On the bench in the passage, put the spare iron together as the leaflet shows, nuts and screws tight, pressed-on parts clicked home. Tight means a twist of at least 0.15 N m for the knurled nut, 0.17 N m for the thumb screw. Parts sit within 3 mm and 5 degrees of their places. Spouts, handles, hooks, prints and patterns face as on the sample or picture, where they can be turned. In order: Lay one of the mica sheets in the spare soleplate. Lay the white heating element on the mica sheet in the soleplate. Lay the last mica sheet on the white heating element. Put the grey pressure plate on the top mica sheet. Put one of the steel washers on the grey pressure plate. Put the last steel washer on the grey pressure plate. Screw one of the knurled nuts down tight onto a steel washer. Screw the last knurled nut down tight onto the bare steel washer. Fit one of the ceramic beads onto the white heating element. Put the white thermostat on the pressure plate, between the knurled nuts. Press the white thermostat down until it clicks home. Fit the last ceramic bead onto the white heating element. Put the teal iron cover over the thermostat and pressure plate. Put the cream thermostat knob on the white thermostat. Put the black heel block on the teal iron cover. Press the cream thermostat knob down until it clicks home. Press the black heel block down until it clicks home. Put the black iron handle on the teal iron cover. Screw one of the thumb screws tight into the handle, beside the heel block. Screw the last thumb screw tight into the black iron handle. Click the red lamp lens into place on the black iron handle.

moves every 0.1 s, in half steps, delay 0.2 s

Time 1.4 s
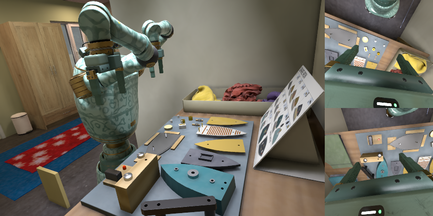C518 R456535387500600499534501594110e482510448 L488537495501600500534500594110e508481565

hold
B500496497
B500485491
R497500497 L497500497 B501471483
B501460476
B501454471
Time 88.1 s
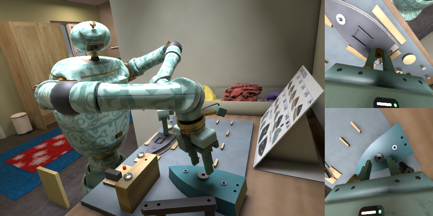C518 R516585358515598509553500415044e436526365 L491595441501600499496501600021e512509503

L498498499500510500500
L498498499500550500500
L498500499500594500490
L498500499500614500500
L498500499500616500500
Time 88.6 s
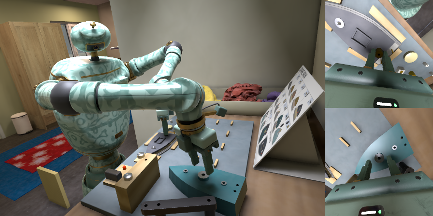C518 R516585358515598509553500415044e436526365 L491595441501600499513501599020e513510503

L498500499500616500500
L498500499500618500500
L497500501500618500500e509546505
L497500501501616498500
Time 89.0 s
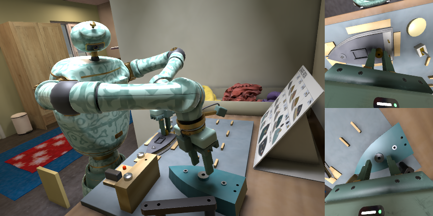C518 R516585358515598509553500415044e436526365 L491595441500600499584501554020e516519506

L497500501501618498500
L497500501501618498500
L497500501501618498500
L497500501501618498500
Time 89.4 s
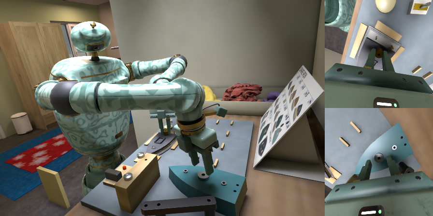C518 R516585357515598509553500415044e436526365 L490595441500600499595500469020e518528507

L497500501501616498500e499542502
L497500501501616498500
L499500502501616498500
L499500502501618498500
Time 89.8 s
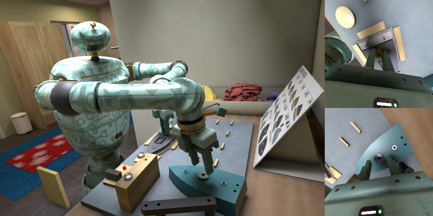C518 R516585358515598509553500415044e436526365 L490595441500600499535500406020e518537508

L499500502500618500500
L498500499500616500500e492542499
L498500499498616499500
L498500499498618499500
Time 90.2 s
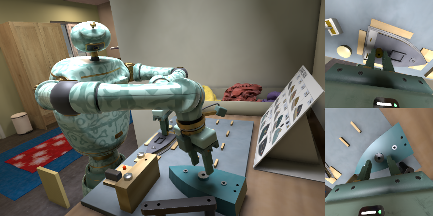C518 R516585358515598509553500415044e436526365 L490595441500600500449500414020e517545508

L498500499500618500500
L498502499500610500500
L498502499498568499500e490530498
L498500499500526500500
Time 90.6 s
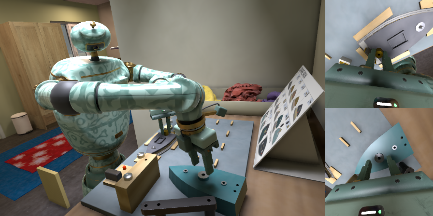C518 R516585358515598509553500415044e436526365 L491595441501600500401501485020e515553508

hold
hold
hold
hold
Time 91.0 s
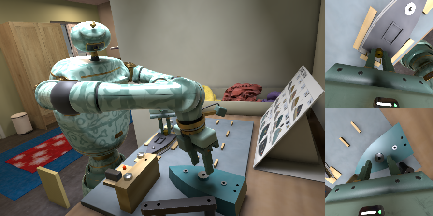C518 R516585358515598509553500415044e436526365 L491595441501600500401501514020e514556508

L498500499500502500512
hold
hold
L497500501
L499488502
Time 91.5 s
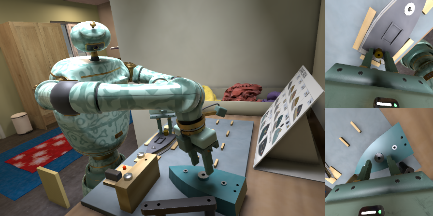C518 R516585357515598509553500415044e436526365 L491595441501600500401501515032e514556508

L501468504
L512460521
L529468551500502500500
L542478577500506500500
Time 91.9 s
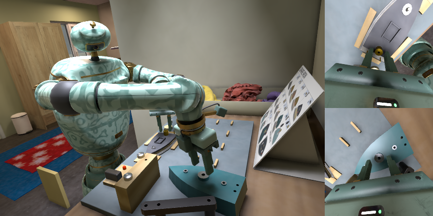C518 R516585357515598509553500415044e436526365 L491591442501600499401501515032e515554508

L550490590500506500500
L552500593500504500500e508512603
L553506594500504500500e499520604
L552514591502506501500
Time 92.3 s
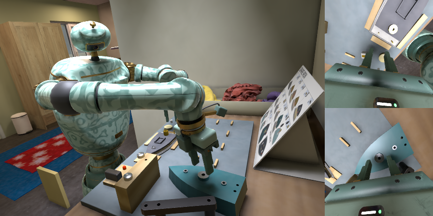C518 R516585358515598509553500415044e436526365 L501588459501600499402501518032e519550524

L548520585
L538524567502504501500
L522526544
L511520523
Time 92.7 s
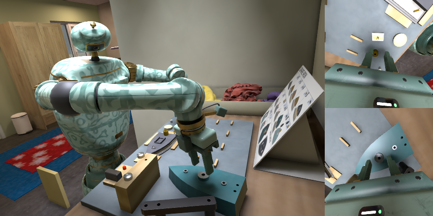C518 R516585358515598509553500415044e436526365 L512591477501600499402501522032e518554546

L504508508
hold
hold
hold
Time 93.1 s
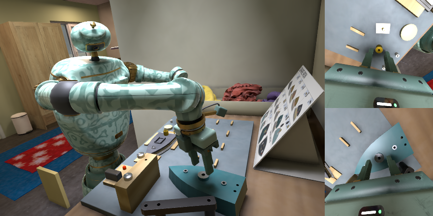C518 R516585358515598509553500415044e436526365 L514594481501600499403501523032e515557552

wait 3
L499518502
L499534502
L499534502
L498524499
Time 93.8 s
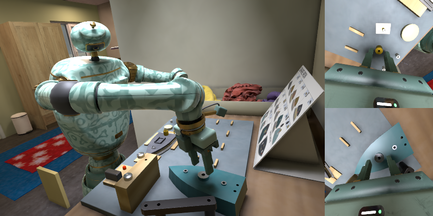C518 R516585358515598509553500415044e436526365 L514597482501600499403501522032e515558552

L498512499498500499500
L500504500498500499486
L499500502
hold
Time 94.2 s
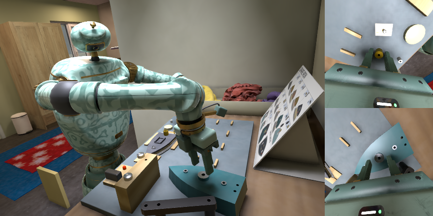C518 R516585358515598509553500415044e436526365 L514602481501600499403501523032e513563553

hold
L498494499
L499472497500498500495
L495448492500496500500
L482428472500484500500
